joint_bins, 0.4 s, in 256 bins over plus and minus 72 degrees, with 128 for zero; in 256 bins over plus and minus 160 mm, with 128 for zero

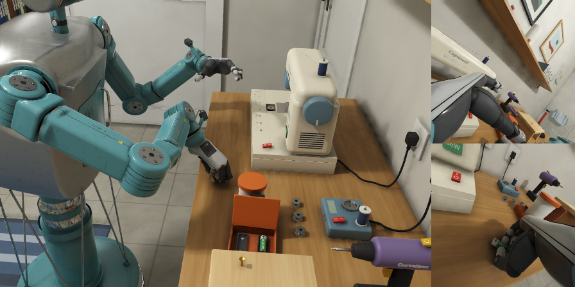R joints 77 15 -90 103 30 -103 128, 514 -41 3, 13 15 -98, 76 -65 0, 2, tips 18 33 106, 19 58 108, 7 44 70. L joints 24 19 7 117 -88 61 -146, 492 137 250, -8 -100 -3, -98 8 -20, 96, tips 15 12 123, 21 -106 124, 4 -106 125. Torso joints 231. Camera 549 -990 728, -4 84 -53, 100 7 3

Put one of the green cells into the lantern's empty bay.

135 137 135 143 137 122 123 0 128 129 128 128 127 128 128 128 125 128 128 128 128 128 128 128 255 128 128 128 128 128 128 128 128 128 128
